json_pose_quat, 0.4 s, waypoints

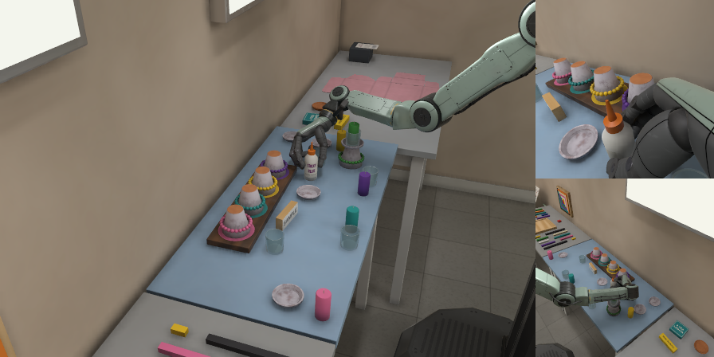R 659 -4 875, -34 62 -71, 88 48 0, 38, tips 19 27 149, 31 84 150, 8 85 150, -13 48 80. Base. Camera 151 1353 1699, 38 -77 -52, -90 -44 -1
{"arm": {"position": [0.659, -0.004, 0.875], "rotation": [0.329, -0.471, -0.795, -0.193], "gripper": 0.038, "thumb": [0.019, 0.027, 0.149], "index": [0.031, 0.084, 0.150], "middle": [0.008, 0.085, 0.150], "ring": [-0.013, 0.048, 0.080]}, "base": [0.000, 0.000, 0.000]}

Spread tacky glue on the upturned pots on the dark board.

{"arm": {"position": [0.659, -0.004, 0.877], "gripper": 0.023, "thumb": [0.021, 0.035, 0.147], "index": [0.030, 0.080, 0.149], "middle": [0.008, 0.080, 0.149], "ring": [-0.013, 0.048, 0.076]}}
